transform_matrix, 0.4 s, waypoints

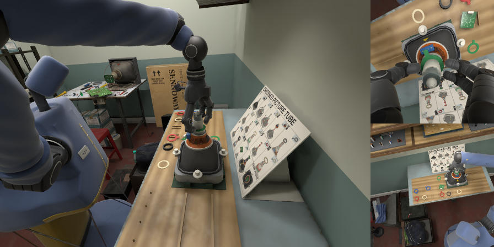R 668 -235 202, -1 0 -100, 68 74 -1, 51, tips 0 -37 161, 15 36 163, -15 36 163. Base. Camera 546 -787 522, 12 87 -48, 98 -18 -8
matrix: -0.738 0.675 -0.012 0.668 0.675 0.738 -0.001 -0.235 0.008 -0.009 -1.000 0.202; gripper: 0.051; thumb: 0.000 -0.037 0.161; index: 0.015 0.036 0.163; middle: -0.015 0.036 0.163
base: 0.000 0.000 0.000

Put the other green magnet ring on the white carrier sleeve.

matrix: -0.735 0.678 -0.011 0.651 0.678 0.735 -0.004 -0.217 0.005 -0.010 -1.000 0.218; gripper: 0.050; thumb: 0.000 -0.036 0.160; index: 0.015 0.035 0.161; middle: -0.015 0.035 0.161
